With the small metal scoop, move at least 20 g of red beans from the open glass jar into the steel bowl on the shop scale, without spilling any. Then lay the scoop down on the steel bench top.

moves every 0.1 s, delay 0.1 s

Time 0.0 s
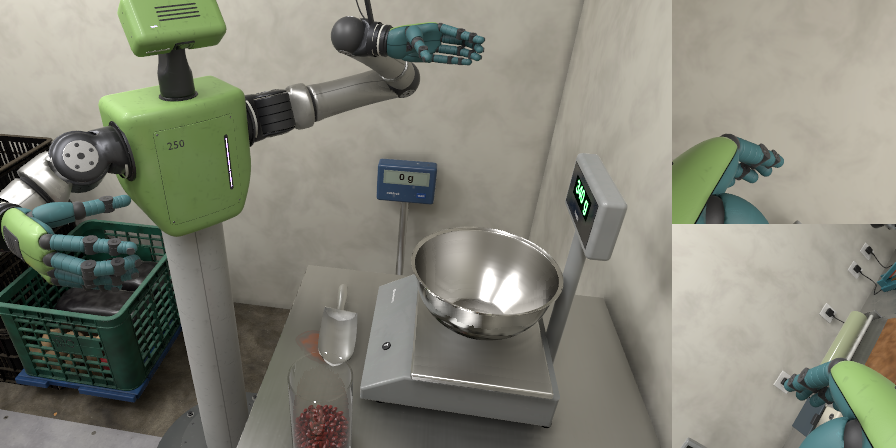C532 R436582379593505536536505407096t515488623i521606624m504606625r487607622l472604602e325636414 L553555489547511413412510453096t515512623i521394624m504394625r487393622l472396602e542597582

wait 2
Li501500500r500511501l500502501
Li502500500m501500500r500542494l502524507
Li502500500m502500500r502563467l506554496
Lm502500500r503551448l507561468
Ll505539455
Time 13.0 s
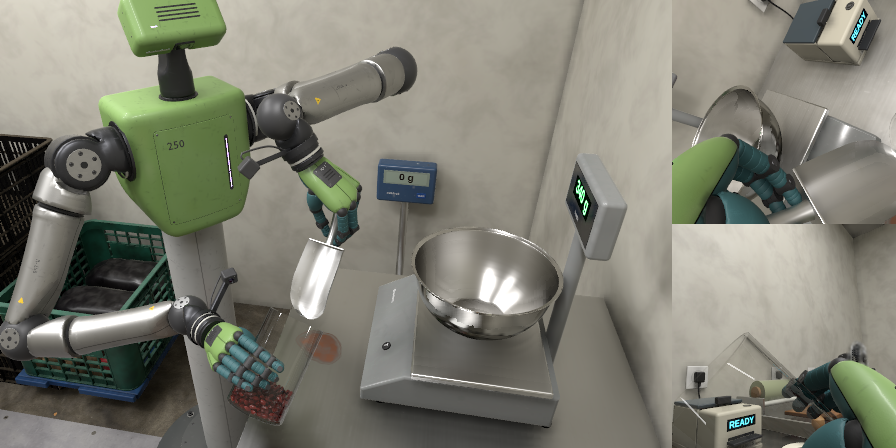C532 R475663399584540464503430429096t516484621i520599626m503592626r487592622l472603603e349679435 L499622438504598521419491558009t516468624i524440625m507446625r490457556l478458551e529572511

L489520484e483495480
L489520483501500500500e486500481
L488521483
L488522483
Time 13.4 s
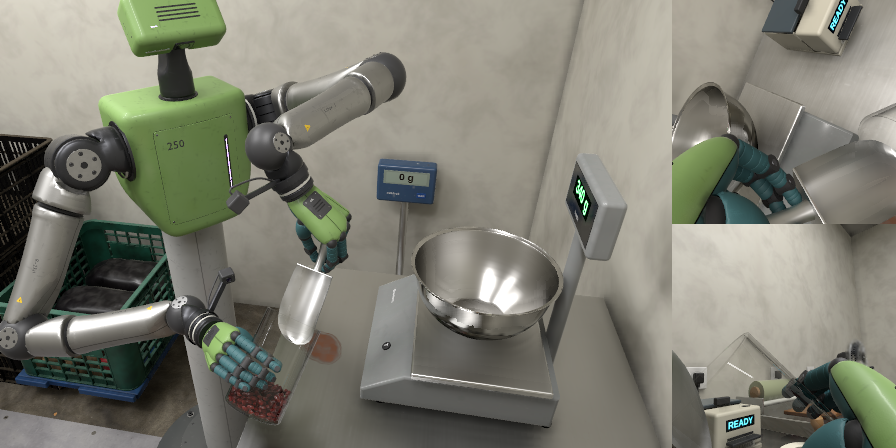C532 R474663399585540465503430428096t516484621i520599626m503592626r487592622l472603603e348679435 L493632430501596528418484555009t516468624i524440625m507446625r490457556l478458551e522573501

L487523482
R499498500499500501500 L488522482499500501500
L490518485i498508497m499504498
R499498500498500501500 L492515489498500501500
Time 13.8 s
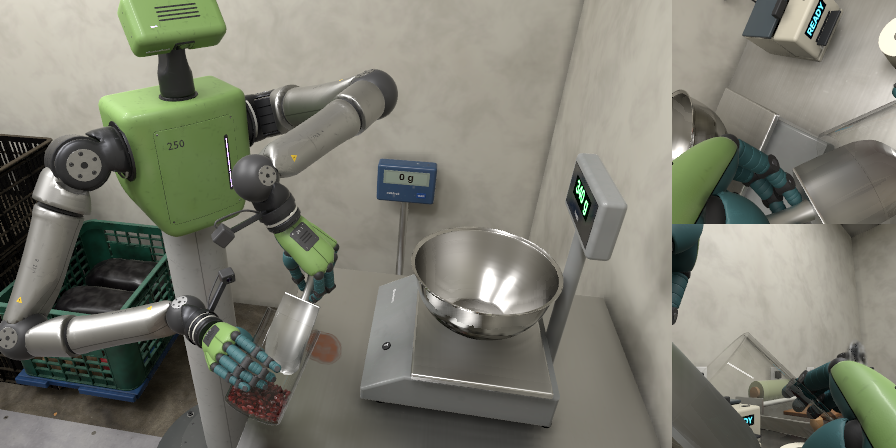C532 R474663399584540464503430429096t516484621i520599626m503592626r487592622l472603603e348678435 L488642422500596528418484555009t516468624i524440625m507446625r490457556l478458551e517578493

R499497499497500502500 L495511493496500502500
R499496498495500503500 L497509496494500504500
R498494498493500504500 L499507499492500505500e513511508
R498492498491500506500 L500507500490500506500e516511511
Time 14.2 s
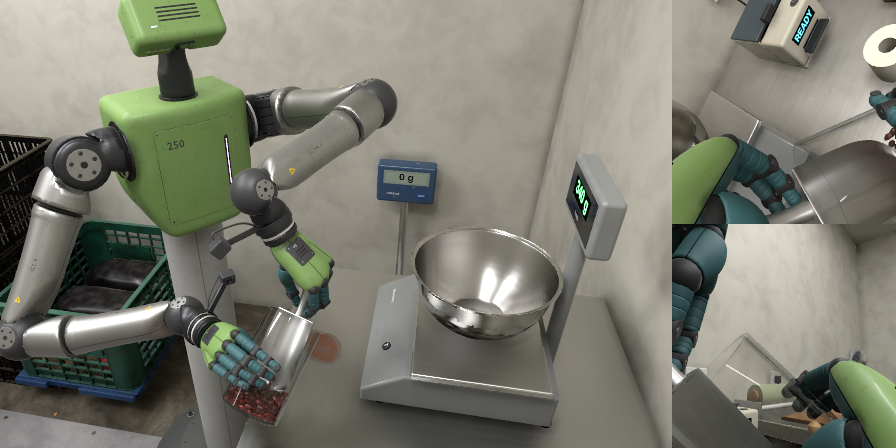C532 R473662398583541462505426433096t515484621i520598626m503592626r487592622l472603603e348678434 L486647419496598522418484556009t515468624i524440625m506446625r490457556l478458551e517582491

R498490498490500507500 L500506501489500507500
R498489498488500508500 L500504502488500508500
R498488498486500509500 L501504503487500510500
R498486498485500510500 L501505502485500511500
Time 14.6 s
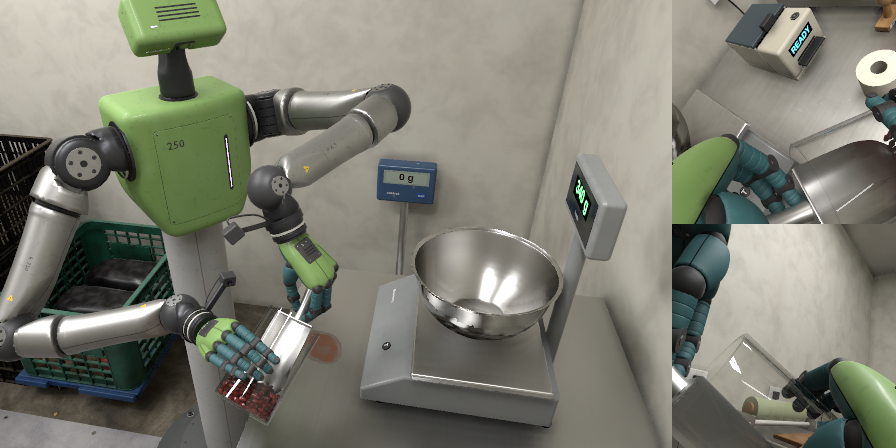C532 R472659397578543455514417446096t515484621i520598626m503592626r487592622l472603603e346674430 L486649419485599505420485558009t515468624i524440625m506446625r490457556l478458551e525587497

R498486498485500511500e496484484 L501506502484500511500
R498486499485500510500e497484484 L500506502484500510500
R499487500485500510500e498486486 L500506501485500510500
R500489500487500509500e499488489 L500504501488500509500
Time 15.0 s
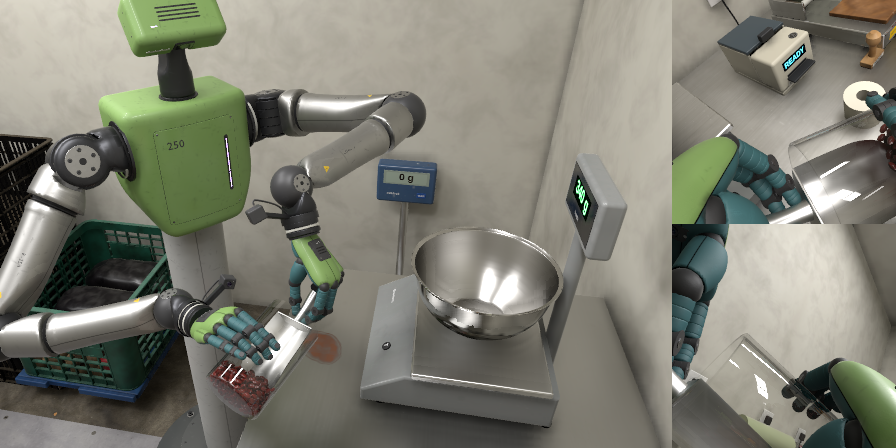C532 R471653395572543445528410466096t515484621i520598626m504592626r487592622l472603603e345668424 L486651419470594482422487562009t515468624i524440625m506446625r490457556l478458551e534594508

R500492500491500506500e499491492 L500502501491500506500
R499494501494500503500 L500502501494500504500
R499496501497500502500i501482502m501489499r501494500 L500503500497500503500
L500503500497500502500
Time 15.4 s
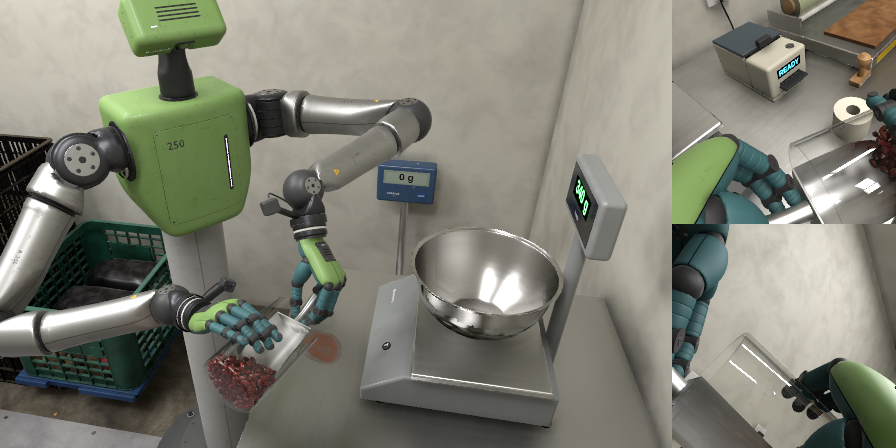C532 R471650395568541440535409477096t516484621i520598626m504592626r487592622l472603603e344664421 L486652419462588471423488563009t515468624i524440625m506446625r490457556l478458551e539599514

L501502501496500502500
Ri500486502r501493500 L502501503496500503500
L502502504495500504500
R500499500501500499500 L502502504493500505500
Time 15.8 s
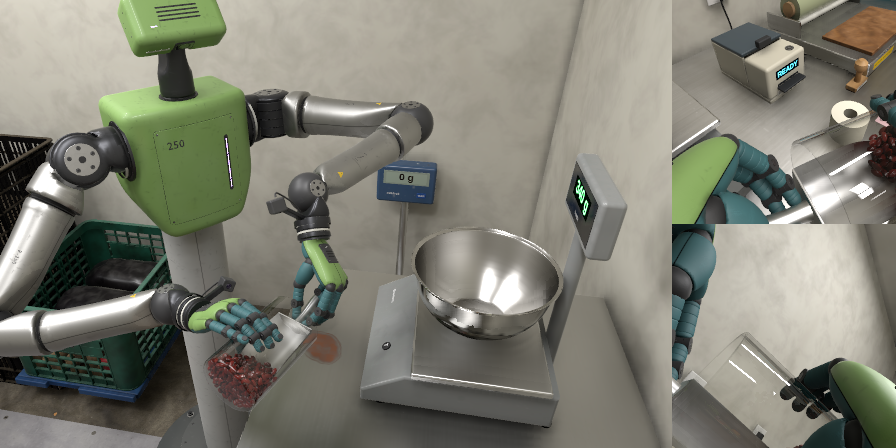C532 R471650395568542440535409477095t516484621i521596627m504592626r488592622l472603603e344664420 L486653419459585467424488564009t515468624i524440625m506446625r490457556l478458551e541602517

L504502505492500505500t503485495m500503499
R500500501501500500500 L504502506492500505500e507510518
R499499500501500500500 L505502507492500505500
R499498500501500499500 L505503509492500506500
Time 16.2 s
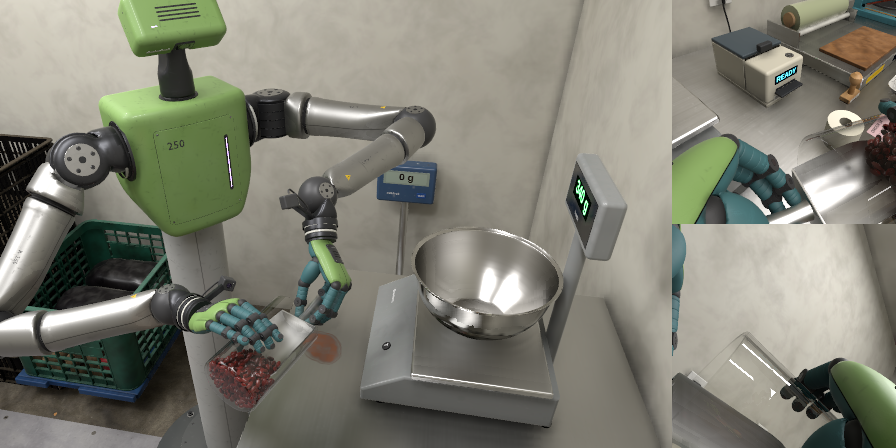C532 R471650395569542441534409475095t517484621i521597627m504592626r488592622l472603603e344664421 L487654421453578457425490565009t516468624i524440625m506446625r490457556l478458551e544607524

R500498500501500499500 L507503511492500506500
R500498501501500499500 L508503512492500505500
R499497500501500499500 L508504512492500505500
R499496500502500499500 L507505512492500506500
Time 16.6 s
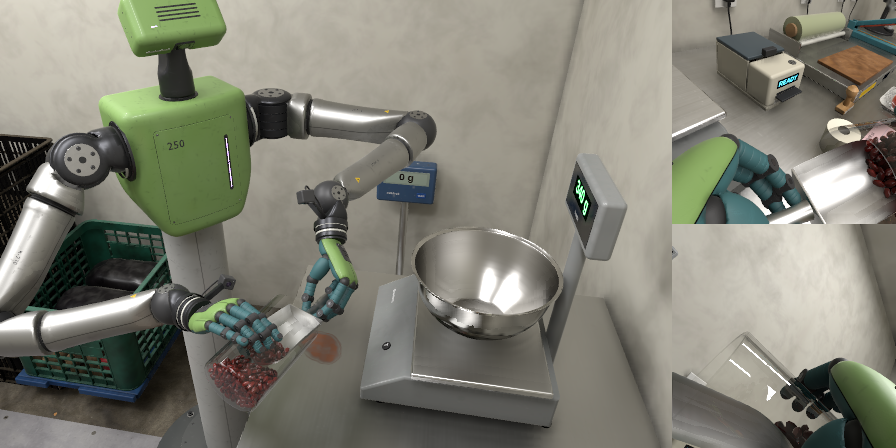C532 R471650395570542442532409474095t517484621i521597627m504592626r488592622l472603603e344665421 L490655426448568449425492566009t516467624i524440625m506446625r490457556l478458551e546613534

R500496500t500524505i499481501m500483497r500497500 L507506511492500506500
R500496501501500500500t499531504i499478499 L506505510491500506500
R500495501501500499500 L505505508490500506500
R499493500 L504506507490500507500e498518520
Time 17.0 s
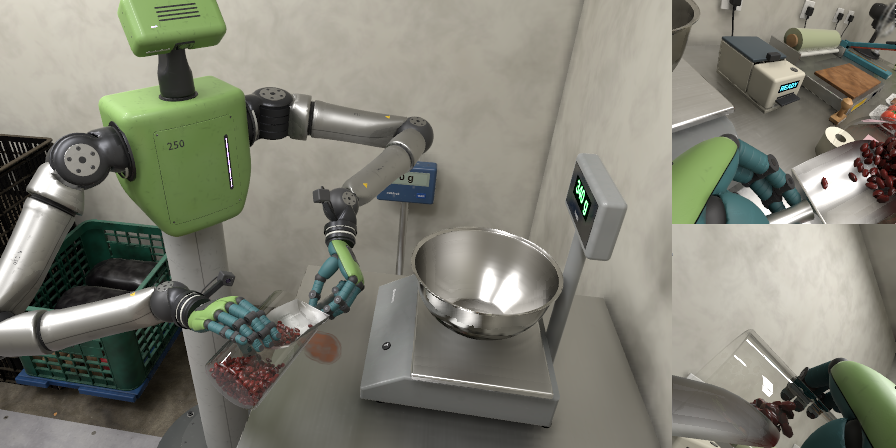C532 R471648395570542443531410471093t520486622i520595626m504593626r488593622l472603603e345665421 L493658430442557441426494567009t516467624i524440625m506446625r490457556l478458551e547621546

R499493500501500500500 L504506506491500507500e497518519
R500493500502501500500 L503506505491499506500e495521517
R500493501502501499500 L502505504491499506500e494522515
R500493501 L502504502492500505500e494521512
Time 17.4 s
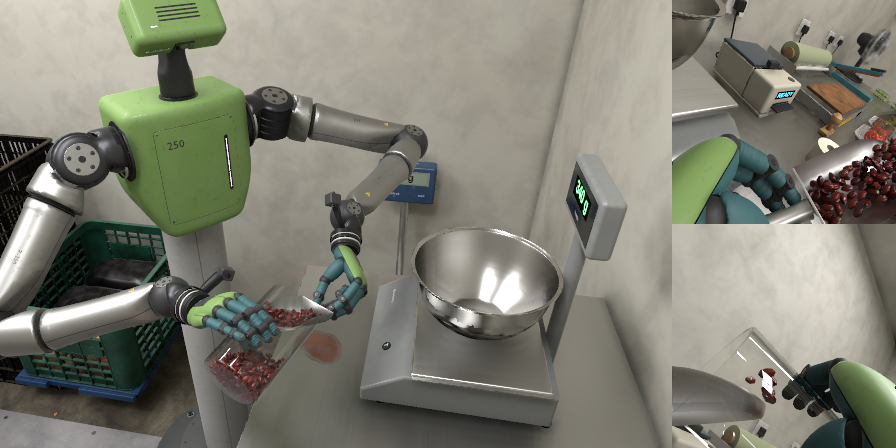C532 R471646395570543443530410469093t520488622i520596625m504595626r488595622l472603603e345664420 L494660432438542434426496567009t516467624i524440625m506446626r490457556l478458551e546630554

R499494500501500499500 L501503501493500505500t501486496
R499495500501500499500 L500503501494500505500
R500495501502500499500 L499502500494500504500
R500495501502500499500 L500501500494500503500
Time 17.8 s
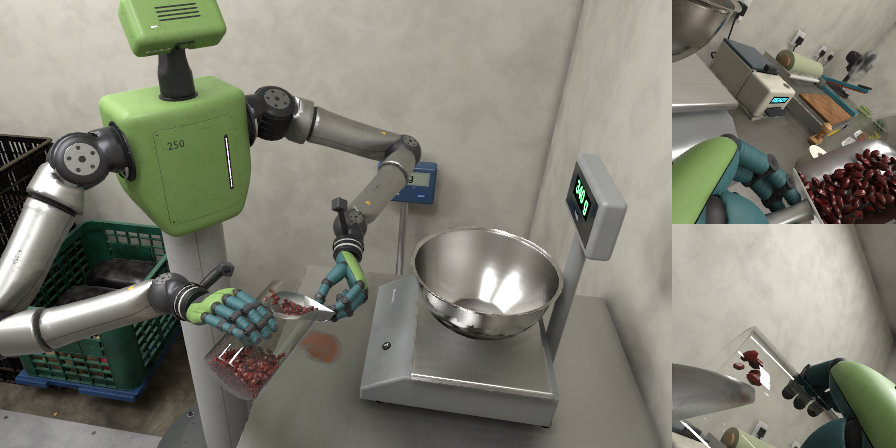C532 R471644395571543444529410468093t521488622i520597625m504595625r487595622l472603603e346664420 L495661432435531431427498568009t515467624i524440625m506446626r490457556l478458551e543638559

hold
hold
hold
hold
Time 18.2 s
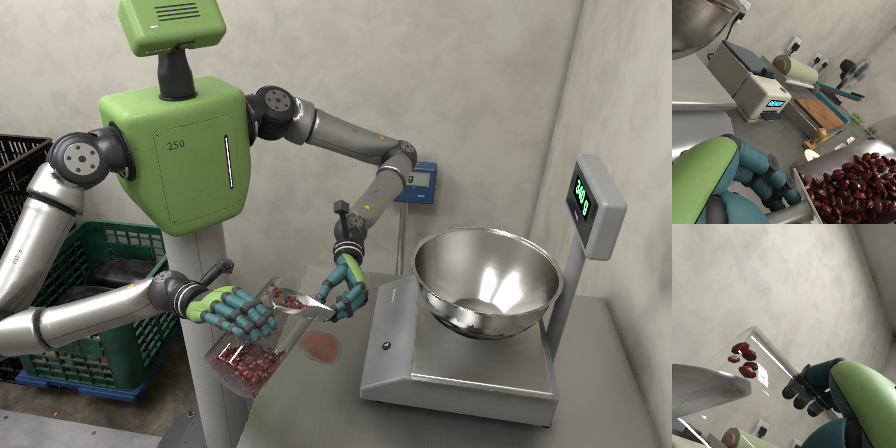C532 R471643395571543445528410466093t521488622i520597625m504595625r487595622l472603603e346664419 L495661432434527430427499568009t515467624i524440625m506445626r490457556l478458551e541643560

hold
hold
hold
hold
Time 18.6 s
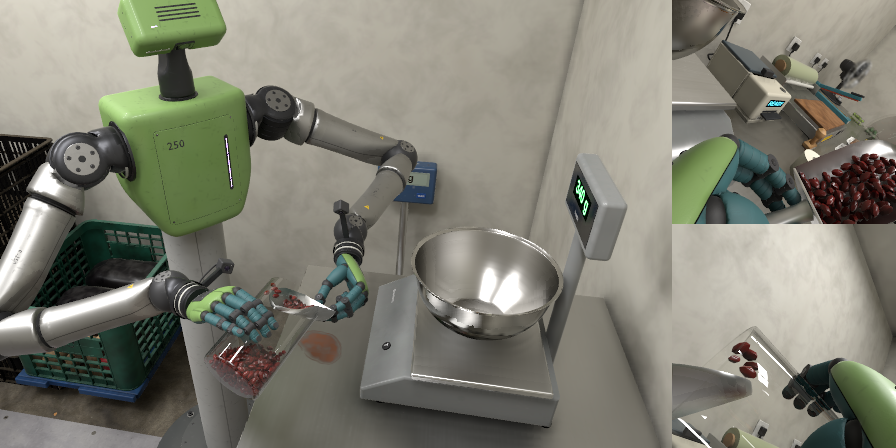C532 R471643395571543445528410466093t521488622i520597625m504595625r487595622l472603603e346664419 L495661432434527430427499568009t515467624i524440625m506445626r490457556l478458551e541643560

hold
Lt503486496m499505498
hold
hold
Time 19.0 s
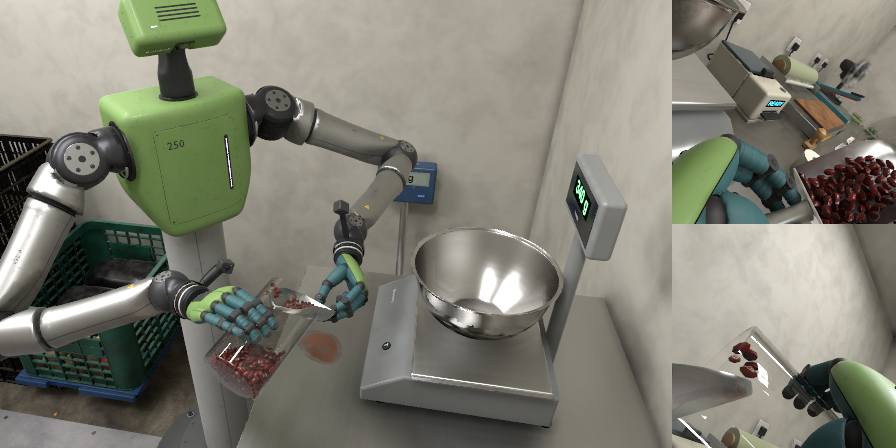C532 R471643395571543445528410466093t521488622i520597625m504595625r487595622l472603603e346664419 L495661432434527430427499568009t515467624i524440625m506445626r490457556l478458551e541642560

Rt494526502m501479498r500495500
hold
hold
hold
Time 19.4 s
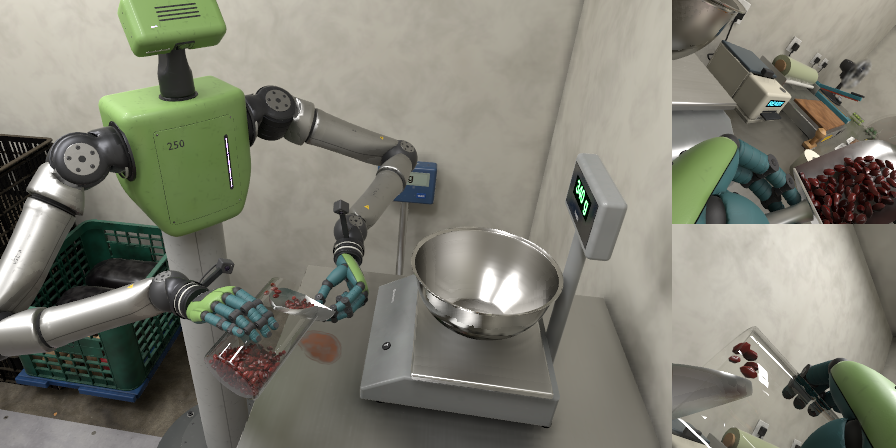C532 R471643395571543445528410466093t521488623i520597625m504595625r487595622l472603603e346664419 L495661432434527430427499568009t515467624i524440625m506446626r490457556l478458551e541642560

hold
L498497498501498499500
R499499501 L497493497502495499500
R498499501500501500500 L497492497502494499500
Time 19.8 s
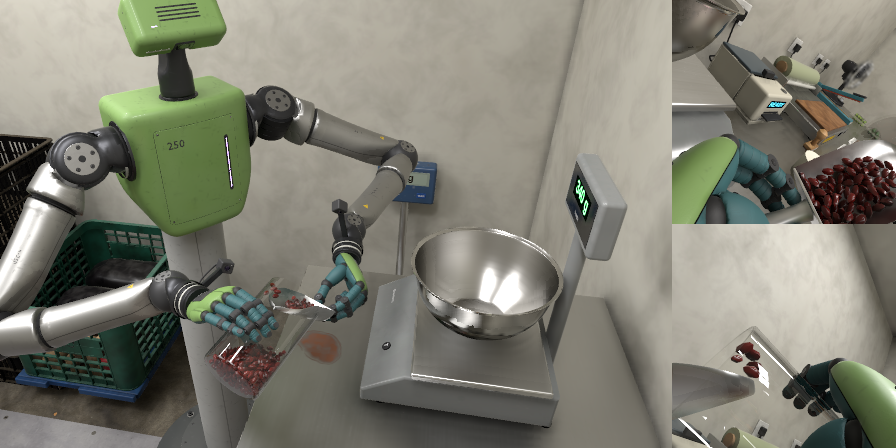C532 R471643395571543445528410466093t521489623i520597625m504595625r487595622l472603603e346664419 L494660432436528428425499566009t515467624i524440625m506445626r490457556l478458551e541642560

L497493497502495498500
R499499501499501500500t493525502i501477501r501494500 L497493497502497498500
L497493496502500499500
R500499501 L497493496502500499500
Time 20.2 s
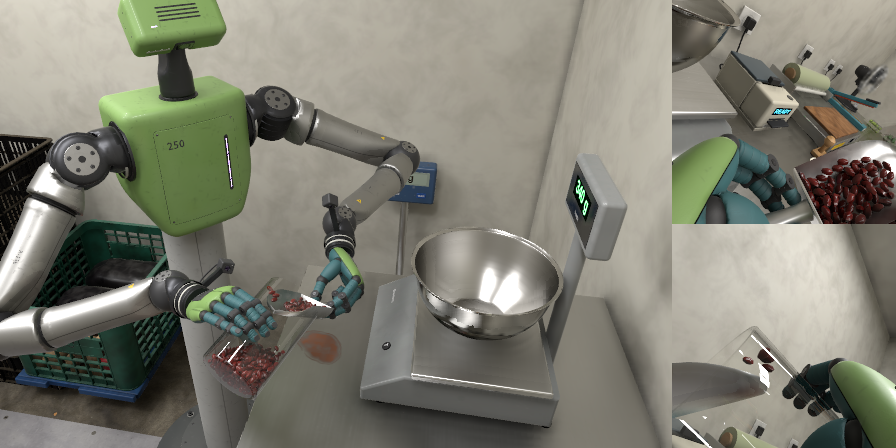C532 R471643395571543443527410466093t521489623i520597625m504596625r487595621l472603603e346664420 L493657430441532426421499562009t515467624i524440625m506446626r490457556l478458551e542641556

R500499501500500501500 L497492496502500498500
hold
hold
hold
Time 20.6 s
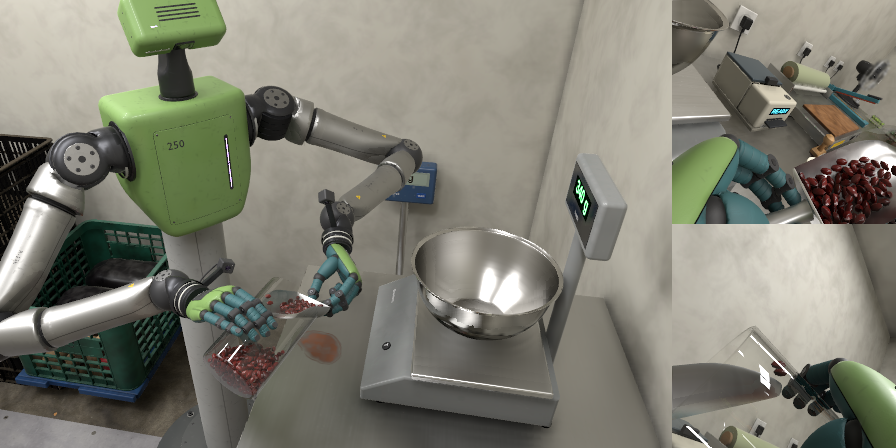C532 R471644396570543443528410466093t521488623i520597625m504596625r488595621l472603603e346664420 L492655429442535427421499562009t515467624i524440625m506446626r490457556l478458551e543639553

hold
hold
hold
hold
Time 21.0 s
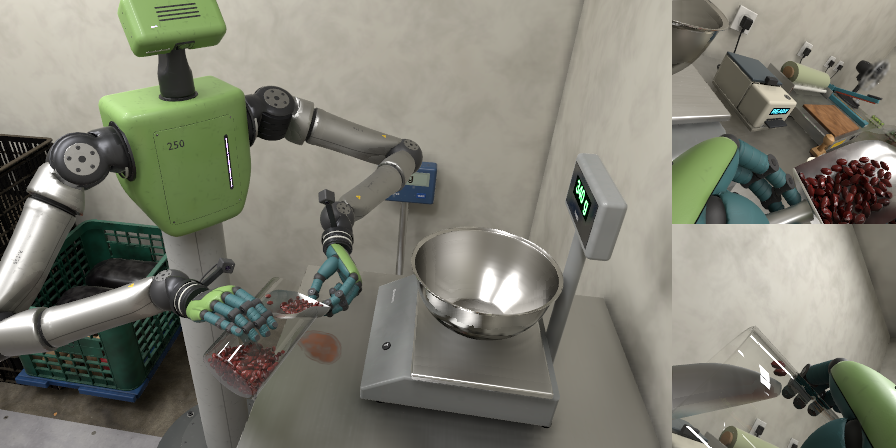C532 R471644396570543443528410466093t521488623i520597625m504596625r488595621l472603603e346664420 L492655429442535427421499562009t515467624i524440625m506446626r490457556l478458551e543639553

hold
L500498499
L500497497499501501500
Rt492525502r501493501 L499496496
